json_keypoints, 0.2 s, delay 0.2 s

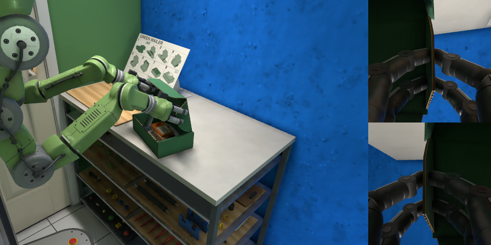R 551 -137 983, 87 8 -49, -12 99 -5, 0, tips 19 -8 145, 18 5 145, -18 8 145, -18 -5 146. L 549 94 983, 87 -8 -49, 12 99 6, 0, tips 18 7 145, 18 -5 145, -18 -7 145, -18 5 145. Base. Camera 58 -890 1459, 49 72 -49, 85 -53 6
{"right": {"points": [446.2, -146.7, 1041.0, 551.8, -147.0, 983.1, 549.5, -127.1, 982.2], "thumb": [18.8, -8.2, 145.0], "index": [18.4, 4.5, 145.1], "middle": [-18.4, 7.9, 145.4], "ring": [-18.4, -4.7, 146.0]}, "left": {"points": [444.1, 103.5, 1040.8, 549.8, 104.1, 983.1, 547.4, 84.2, 982.0], "thumb": [18.5, 7.5, 144.9], "index": [18.4, -5.0, 145.0], "middle": [-18.4, -7.4, 145.2], "ring": [-18.4, 5.3, 145.2]}, "base": [0.0, 0.0, 0.000]}

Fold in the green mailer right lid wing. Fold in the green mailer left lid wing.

{"right": {"points": [428.3, -114.6, 1013.6, 539.5, -134.5, 971.8, 541.7, -114.6, 973.0], "thumb": [18.7, 12.9, 132.7], "index": [18.4, -25.8, 125.0], "middle": [-18.4, -23.0, 125.7], "ring": [-18.4, 28.4, 123.4]}, "left": {"points": [427.0, 68.3, 1015.1, 537.7, 89.9, 972.8, 540.2, 70.1, 973.9], "thumb": [18.5, -13.9, 133.0], "index": [18.4, 25.3, 124.6], "middle": [-18.4, 22.3, 125.5], "ring": [-18.4, -25.5, 125.0]}, "base": [-0.1, -0.2, 0.000]}
